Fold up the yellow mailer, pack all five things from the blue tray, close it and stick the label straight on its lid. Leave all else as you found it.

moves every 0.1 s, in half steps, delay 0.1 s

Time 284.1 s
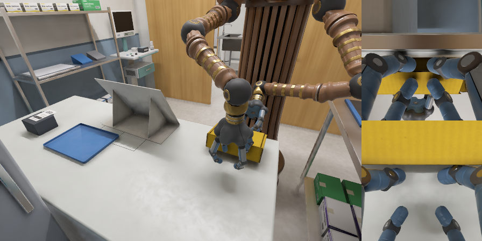C531 R546625384505599509528507404069t500455679i544499679m500544679r455500679e515523474 L579631435457547423578562495027t500524679i525500679m499478678r476501679e678569418

R494500496 L490502494m501498501
R496500498 L492502496i500500499m501497501
R498498500498498502500i502498501 Lm501496501r499498500
Li501500500m501496502r499499501
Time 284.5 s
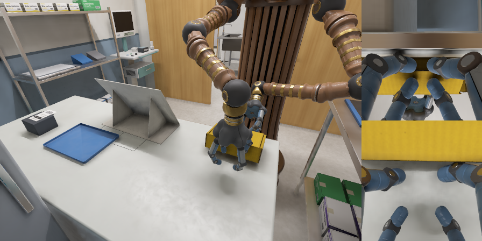C531 R544625383505599509529508405069t500455679i546497679m500544679r455500679e516523473 L578630435458547422578562495026t500524679i524500679m500479678r476500679e677570418

Ri501499501 Lm501495502
Ri501500500 Li502501501
Ri501500500 Lm502495502
R500500502i501500500 L496500498i503501501
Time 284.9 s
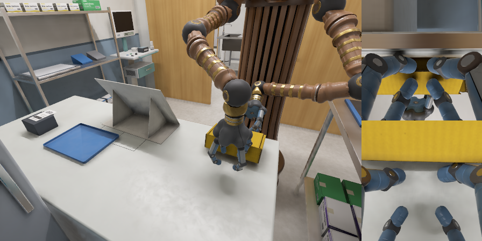C531 R544625383504600509529507405069t500455679i546498679m500544679r455500679e516523473 L578631435458547422578562495027t500524679i523500678m500477678r476499679e677570418

R500506500i501500500 L496498496m501496502
R498510500 L498498496500498500500
R498512498 L498498496r499501500
R500512498 L498498496i500500501m501496501r499501500
